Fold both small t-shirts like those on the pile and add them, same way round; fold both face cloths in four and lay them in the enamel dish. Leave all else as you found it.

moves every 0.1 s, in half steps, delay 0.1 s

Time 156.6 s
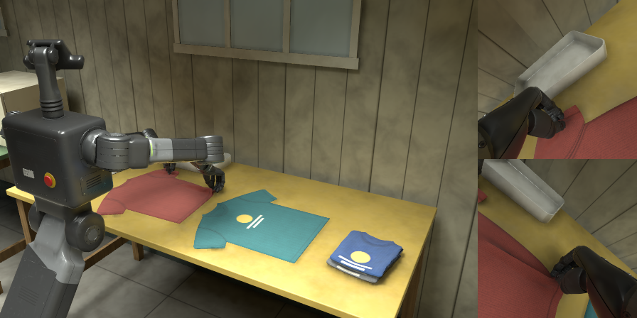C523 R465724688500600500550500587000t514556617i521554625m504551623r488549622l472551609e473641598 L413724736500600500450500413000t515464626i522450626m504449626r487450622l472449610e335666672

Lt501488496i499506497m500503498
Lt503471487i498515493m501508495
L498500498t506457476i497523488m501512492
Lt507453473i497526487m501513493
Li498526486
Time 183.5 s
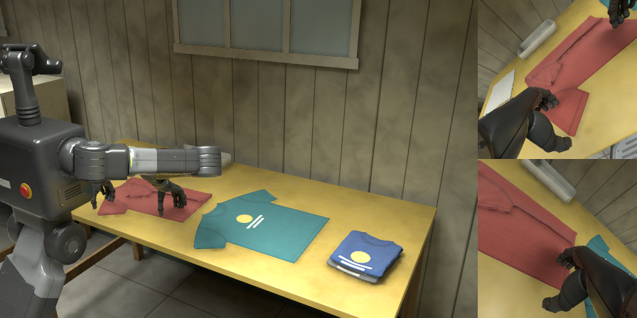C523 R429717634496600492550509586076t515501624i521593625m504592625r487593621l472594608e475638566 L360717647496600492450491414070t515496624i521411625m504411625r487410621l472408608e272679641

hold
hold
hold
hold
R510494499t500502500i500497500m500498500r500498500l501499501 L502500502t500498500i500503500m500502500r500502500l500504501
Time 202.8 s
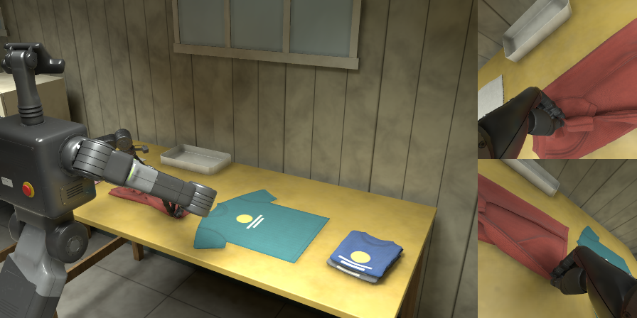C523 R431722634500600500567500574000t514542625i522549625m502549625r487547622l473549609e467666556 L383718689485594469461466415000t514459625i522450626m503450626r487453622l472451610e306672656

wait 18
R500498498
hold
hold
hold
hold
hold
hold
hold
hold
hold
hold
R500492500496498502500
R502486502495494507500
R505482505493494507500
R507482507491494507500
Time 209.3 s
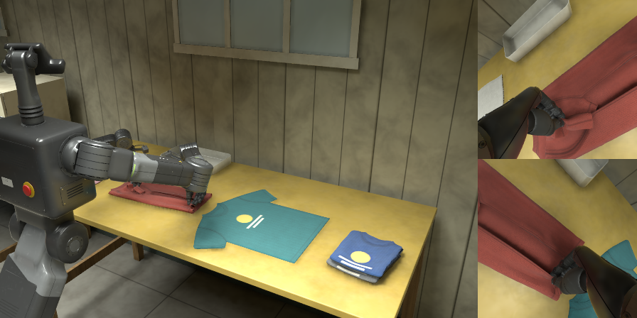C523 R446720653480588458538547580000t514543624i522550626m502549626r487547622l473549609e463654577 L383718689486594469461466415000t514459625i522450626m503450626r487453622l472451610e306672656

R502498504t502498498i499508500m501512500r499520502l497518502 L498492498506500497500t501510500i500481502m500476501r498475503l497474502
R501496504t501476500i500524500m501523500r498529501l499525500 L498494498508500497500t501536500i499465501m500464501r499460501l500464499
R501494504t500471501i497523500m501520500r500521500 L500494498508500497500t501545500i500462499m501463499r500471499l502468496
R502494502502500498500t500474501i498520499m501517500r502510498 L500494498508500497500t500533499i499474498m501479498r502485498
R502494502504500498500t500490500i498507499m500507500r502503498l502506499 L500494498508500497500t500512499r502491498l502493498
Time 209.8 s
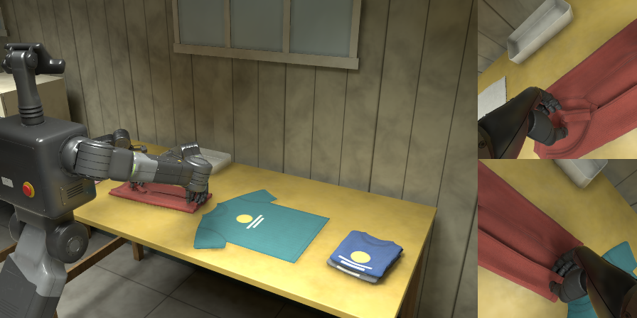C523 R446720654480589458538546580036t515522624i522572626m504571625r486575623l471574610e463654578 L383717689488596474460471413066t515493625i522413627m504412626r486414623l471412609e304673655

R502494504t500499500m500503500 L498494496508500497500
R502494504504500499500l501503500 L498494496507500495500m500499500r500495499
R501494504504500499500 L500494498507500495500l500499500
R501494504504500498500 L500496498508500497500l500499500
R501492504504500498500 L499496496508500497500l500498499
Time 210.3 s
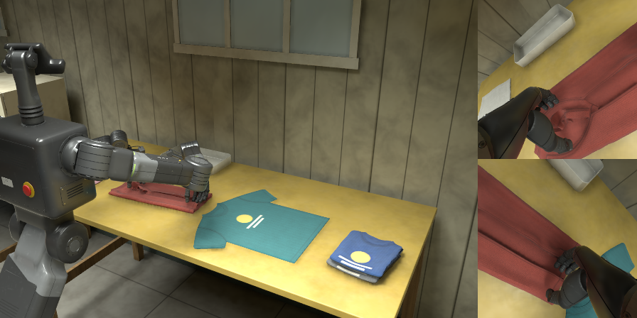C523 R447719656481590461538544582044t515517624i521577625m504576625r488577621l473579609e463654578 L383716689491598480459478411077t515499625i521407626m504408626r487407622l472407608e301674655

R502492504504500498500 L498498496508500497500
R502492504506500497500 L498498496510500497500
R502492504 L498496496509500495500
R502490504506500497500 L498496496509500495500l499497499
R502488504506500497500 L498498498508502497500
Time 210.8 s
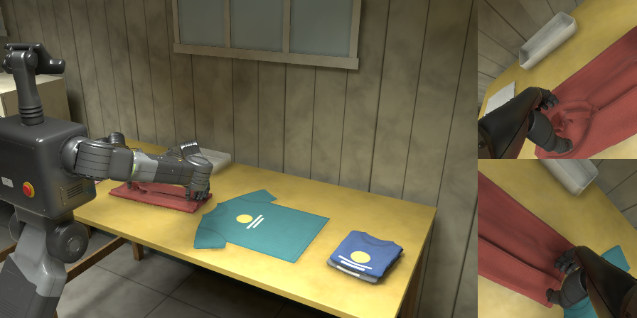C523 R448718657483592464539540583044t515517624i521577625m504576625r488577621l473579609e463653577 L383716689495599488459487410077t515499625i521407626m504408626r487407622l473409609e298675653

R502488504508500497500 L499498496508502497500
R502488504508500497500 L499496496509500495500
R502486502510500497500 L498496496509498495500
R502484502510500497500 L498498496510500497500
R502484504509500495500 L499498496510500497500
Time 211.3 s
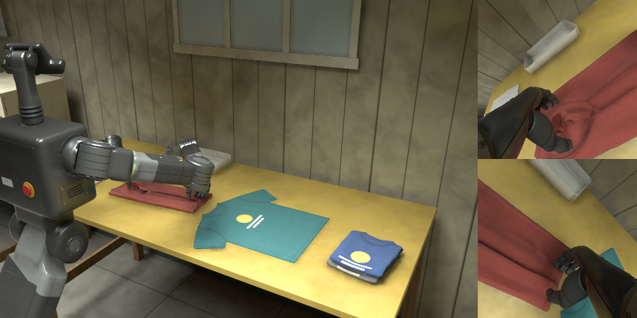C523 R449715659486595471540533586044t515517624i521577625m504576625r488577621l473579609e465653575 L383716689498600496458495409077t515499625i521407626m504408626r487407622l472407608e296676652

R503484506511500495500 L499498496509500495500
R502482504511500495500 L498498496509500495500
R502482504511500495500 L498498496509500495500
R502480504513500494500 L498498496509500495500
R502482504513500494500 L498498496510500497500
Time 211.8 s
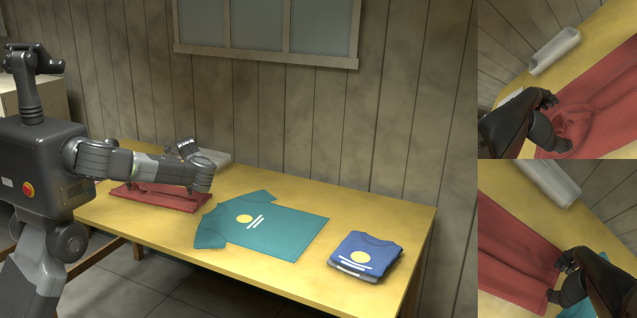C523 R450711661491598480541522588044t515517624i521577625m504576625r488577621l473579609e467652572 L383716688502600504458504409077t515499625i521407626m504408626r487407622l472407608e293678650

R502488502 L498498496508500497500
hold
hold
hold
L502504500
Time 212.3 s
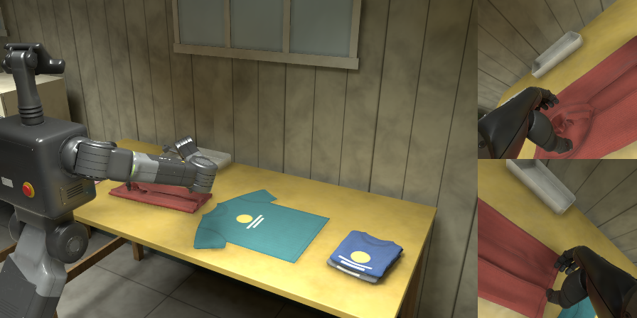C523 R450709662493599484542517589044t515517624i521577625m504576625r488577621l473579609e468652572 L383716688504600508458509410077t515499625i521407626m504408626r487407622l472407608e292679650

L504508501
L506512501
L507508505
L507504507
L509500511
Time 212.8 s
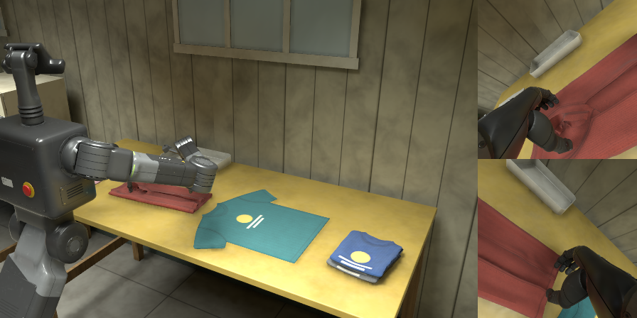C523 R450709662493599484542517589044t515517624i521577625m504576625r488577621l473579609e468652572 L384718690504600508458509410077t515499625i521407626m504408626r487407622l472407608e294679649

L510500513
L510498517
L511498523
L513496525e518488512
L515498524
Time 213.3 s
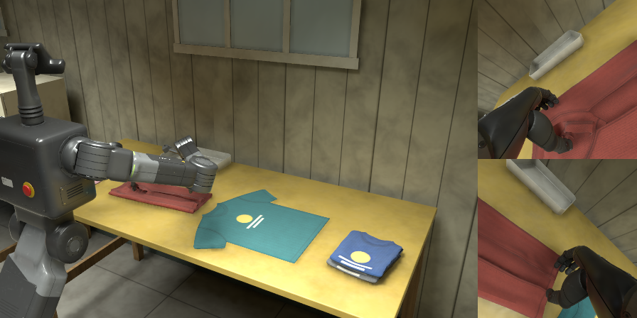C523 R450709662493599484542517589044t515517624i521577625m504576625r488577621l473579609e468652572 L388719695504600508458509410077t515499625i521407626m504408626r487407622l472407608e298678651

L513498523
L513498523
L513496525
L513496525500500500500
L513496523
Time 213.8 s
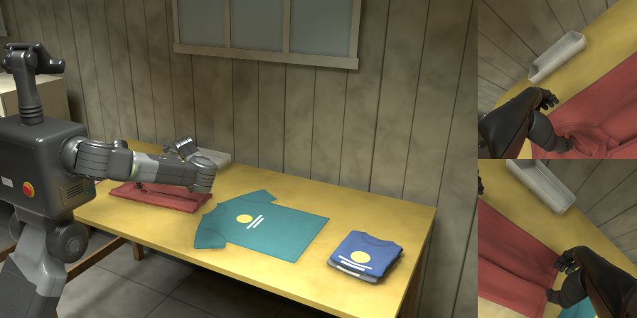C523 R450709662493599484542517589044t515517624i521577625m504576625r488577621l473579609e468652571 L391719701504600508458509410077t515499625i521407626m504408626r487407622l472407608e303676653

L513498523
L513498523
L513498525
L513498525
L513498523
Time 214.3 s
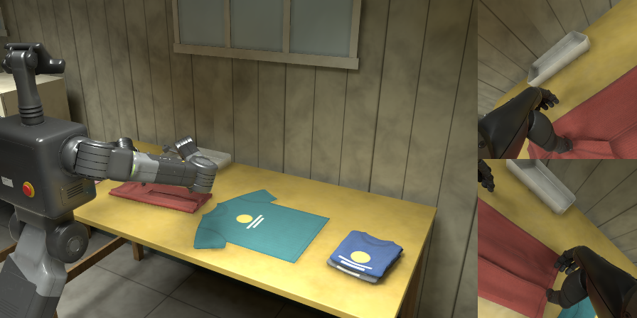C523 R450709662493599484542517589044t515517624i521577625m504576625r488577621l473579609e468652571 L395719708503600508458508410077t515499625i521407626m504408626r487407622l472407608e308674654

L513498521
L510496519
L510492517
L508486517
L508480515
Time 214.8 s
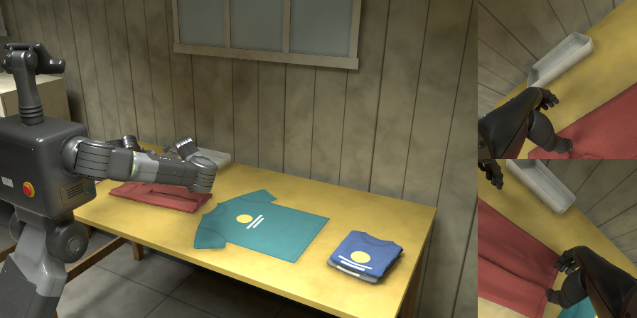C523 R450709662493599484542517589044t515517624i521577625m504576625r488577621l473579609e468652571 L398718713503600508458508410077t515499625i521407626m504408626r487407622l472407608e313672655

L508472515
L508472513
L503480508
hold
hold
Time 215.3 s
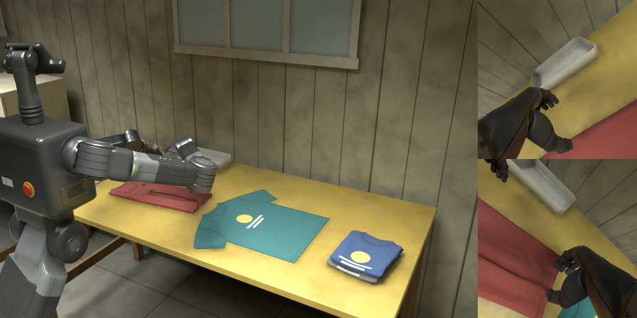C523 R450709662493599484542517589044t515517624i521577625m504576625r488577621l473579609e468652571 L400713716504600508458508410077t515499625i521407626m504408626r487407622l472407608e315670657

hold
hold
R487496494502494500500 L494496499500506500500t500499500i500502500m500503500r500502500l500503501
R475494491502488500500 L488494500500512500500t500493500i500508500m500508500r500508500l500508501
R466494488502482500500 L482492498500516500500t500489500i500511500m500512500r500512500l500512501
R462494487502480500500 L478490499500518500500t500490500i500511500m500512500r500512500l500510500
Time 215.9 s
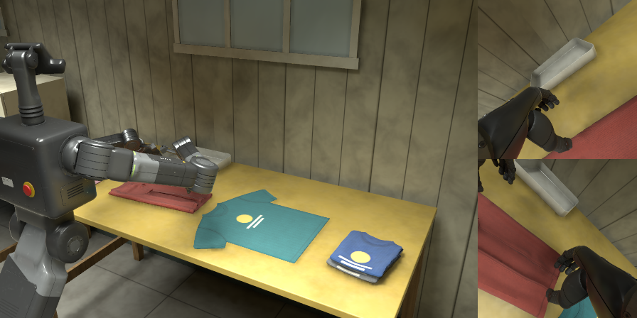C523 R447709660494599485535516592044t515517624i521577625m504576625r488577621l473579609e468652570 L398712716504600508452508413063t515493625i521415626m504415626r487414622l473416609e312670657

R460494485502480498500e504494498 L478490499500520500500t500490500i500505500m500505500r500505500l500504500e465488511
R456494486502480498500 L476492499500522500500t500497500i500505500m500505500r500505500l500502500
R452492488502478500500 L476492499500524500500t500498500i500504500
R448494487502474500500 L473492497498524500500t500501500i500501500m500501500
R446494487502474500500 L473492495498526500500t500492499i500504499m500502499
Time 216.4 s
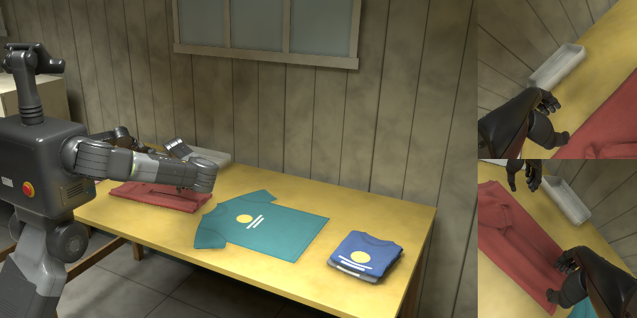C523 R435708657498599486516514598044t515517624i521577625m504576625r488577621l473579609e469652570 L392711716505600506436508424048t515486625i521423626m504424626r487423622l473421609e303667659

R444496487502474500500 L471490496500528500500t500498500i500501500m500500499
R440496488502472502500 L469492496500528500500t500495500i500503500m500502500
R438496488502472502500 L469492494498528500500t500501500i500499500m500499500
R436496488502472500500 L471492492498528500500
R434496490502470500500 L470492490500530500500m500499500
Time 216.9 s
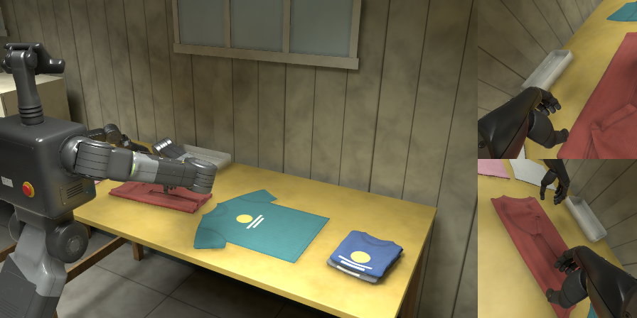C523 R420707655501599488492512599044t515517624i521577625m504576625r488577621l473579609e467653572 L384709715506600504419507442043t515482624i521424625m504424625r487423622l472421609e293664660

R434496492502470502500 L470494490500530500500
R433496495502470502500e487500524 L468496488498530500500
R431498495502470502500e483498528 L468496486498530500500
R431498499502470500500 L470496486500530500500
R432498501502472500500 L472496483500530500500
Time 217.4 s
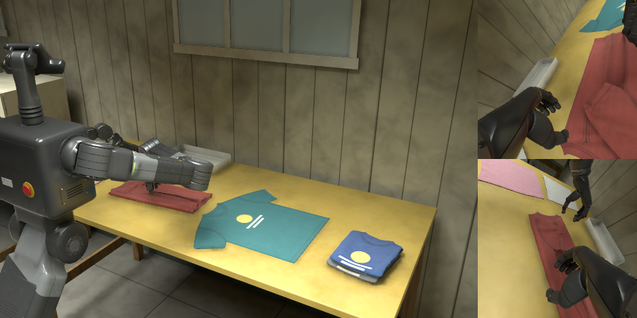C523 R403707654504599490466511593044t515517624i521577625m504576625r488577621l473579609e463654578 L377709712507600503406507466044t515482624i521424625m504423625r487423622l472421609e286662660

R432500501502472502500 L472498483500530500500
R432500501502472502500 L473498481500530500500
R430502503502474502500 L473500479498528502500
R432504505500474502500 L475502479498526502500
R432506505500474500500 L475502477500528500500
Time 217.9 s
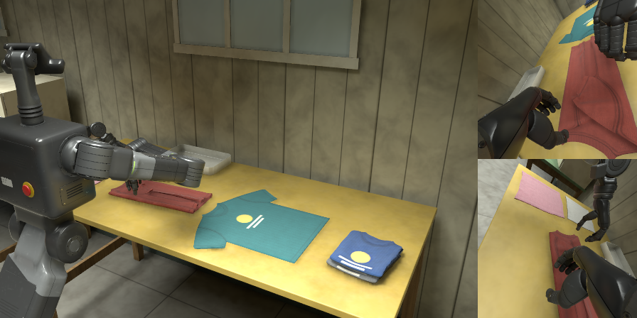C523 R385708655505600492444509583044t515517624i521577625m504576625r488577621l473579609e455655587 L370709707507600501401507490044t515482624i521424625m504423625r487423622l472421609e282661660

R432504507502476500500 L475502477500526500500
R433504509502476502500 L475502477500526500500
R437506508502478502500 L475504475500524502500
R439506508502478502500e458498534 L477506475500522502500
R441506510500480500500 L479506477500520500500
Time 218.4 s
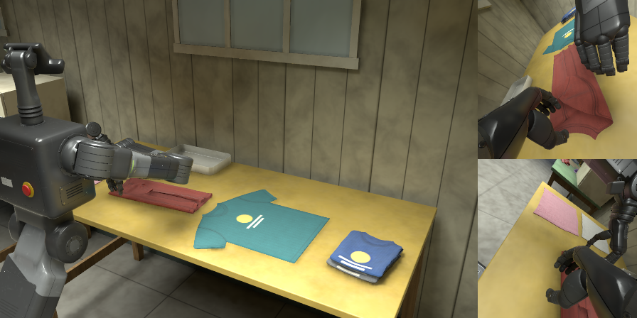C523 R368710658506600494428508569044t515517624i521577625m504576625r488577621l473579609e444656596 L363711702506600500401506512044t515482624i521424625m504423625r487423622l472421609e278661658

R445506511500482500500 L481504478498520500500
R447506511500482502500 L481504478500520500500
R451506510502484502500 L483504478500518500500
R455506510502486502500 L483506478500516500500
R459506509502486500500 L485504480500514502500e492494499
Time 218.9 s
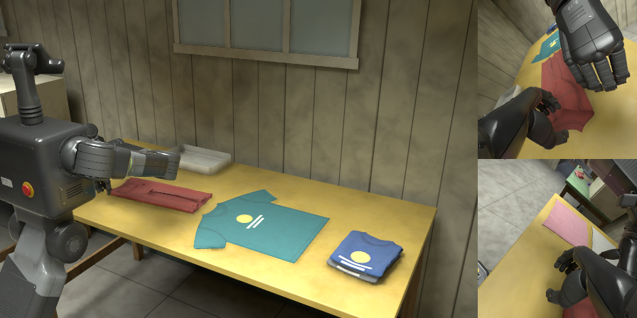C523 R354712662507600496419508558044t515517624i521577625m504576625r488577621l473579609e432657602 L358712697507600498404507529044t515482624i521424625m504423625r487423622l472421609e276662657

R463504509500488500500 L488504481500512502500
R467502508500490500500 L490502483500510500500
R480502503 L494502487500506500500
hold
hold
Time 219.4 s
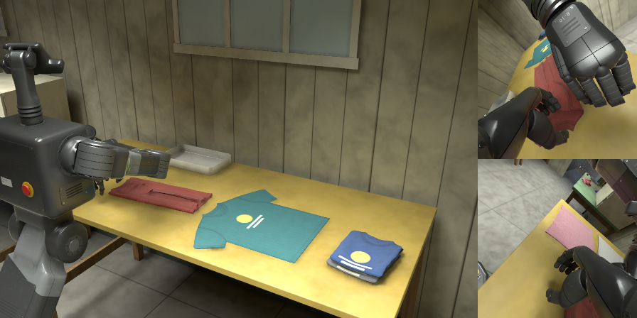C523 R348713663507600496415508552044t515517624i521577625m504576625r488577621l473579609e426657605 L356714694506600498407506535044t515482624i521424625m504423625r487423622l472421609e274661656

R502496498
hold
hold
hold
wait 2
B504501498
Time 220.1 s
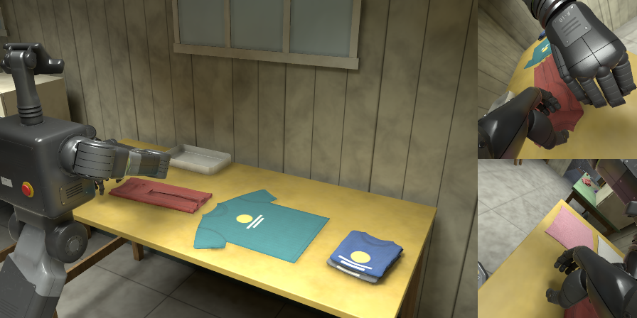C523 R348713663507600496415508552044t515517624i521577625m504576625r488577621l473579609e426657605 L356714694506600498407506535044t515482624i521424625m504423625r487423622l472421609e274661657

B515505491
B528509483
B538512477
B540512477
L504500501 B534510481
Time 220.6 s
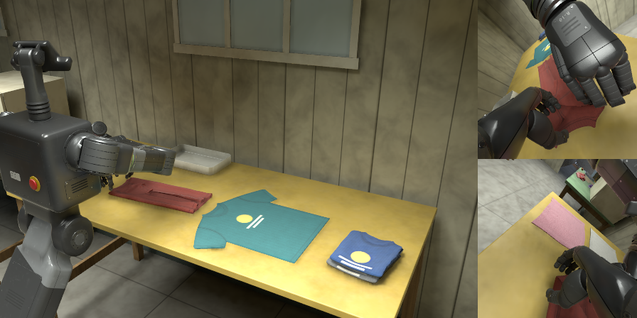C523 R358714680507600495418508557044t515517624i521577625m504576625r488577621l473579609e432657615 L368714709506600497409506541044t515482624i521424625m504423625r487423622l472421609e284661677

B520506488
hold
hold
hold
hold
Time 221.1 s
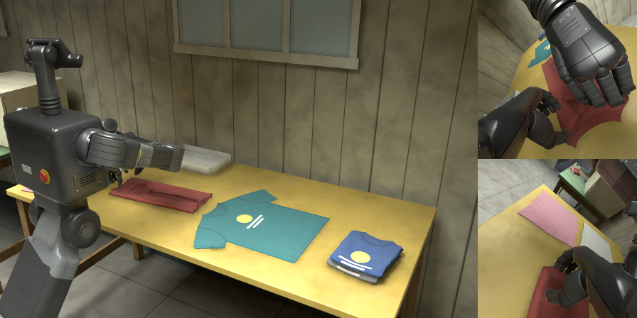C523 R361713682507600496419508559044t515517624i521577625m504576625r488577621l473579609e435657618 L372713712506600498410506543044t515482624i521424625m504423625r487423622l472421609e287661683

hold
hold
hold
hold
hold
